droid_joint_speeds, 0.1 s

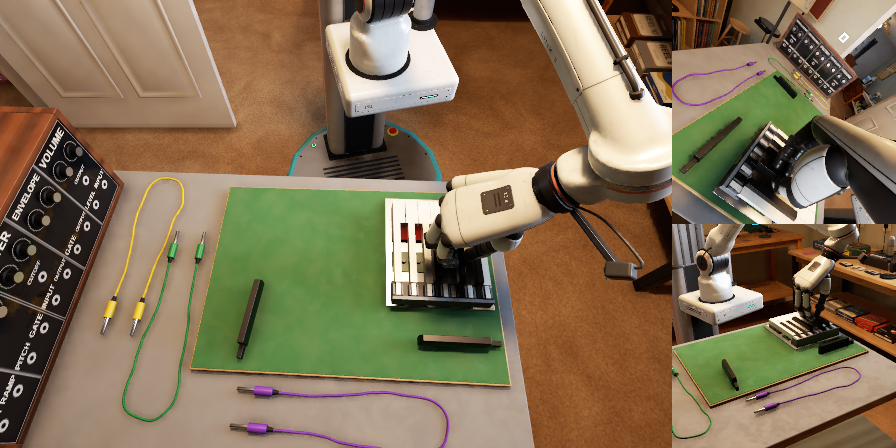R joints -9 37 71 -64 109 79, 670 -14 945, -8 9 -99, -22 -97 -7, 6, tips 21 53 176, 33 81 178, 9 80 178, -15 61 79, -31 60 72. Torso joints 455. Camera 894 -259 1545, -47 7 -88, 20 98 -3

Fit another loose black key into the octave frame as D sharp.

[-0.16, -0.08, 0.26, -0.18, -0.19, 0.45, 1.00, 0.000, 0.000, 0.000, 0.000, 0.000, 0.000, 0.000, 0.000, 0.000, 0.000, 0.000, 0.000, 0.000, 0.000, 0.000, 0.000]
